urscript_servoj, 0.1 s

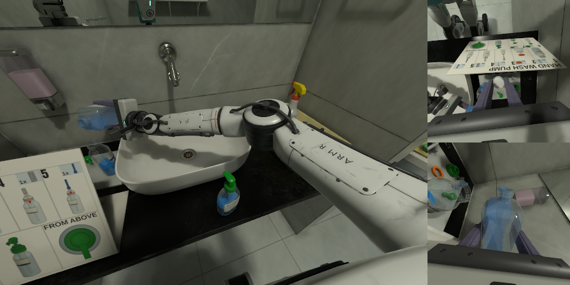R joints 88 -6 -107 53 -40 -11 -113, 688 249 189, 63 77 -11, 29 -10 95, 72. L joints 137 53 -116 83 -65 107 34, 454 363 283, 0 0 -100, -11 99 0, 31. Torso joints 239. Base. Camera 151 -22 458, 72 -19 -67, -26 -97 0
servoj([1.5345, -0.1127, -1.8673, 0.9164, -0.6961, -0.1921, -1.9745]) # right
rq_move(111) # right
servoj([2.3967, 0.9272, -2.0206, 1.4521, -1.1275, 1.8608, 0.5912]) # left
rq_move(194) # left
set_torso([0.239])
set_base([0.000, 0.000, 0.0000])

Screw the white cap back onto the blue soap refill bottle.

servoj([1.5374, -0.1117, -1.8698, 0.9197, -0.6933, -0.1944, -1.9752]) # right
rq_move(131) # right
servoj([2.3976, 0.9280, -2.0204, 1.4538, -1.1274, 1.8610, 0.5923]) # left
rq_move(253) # left
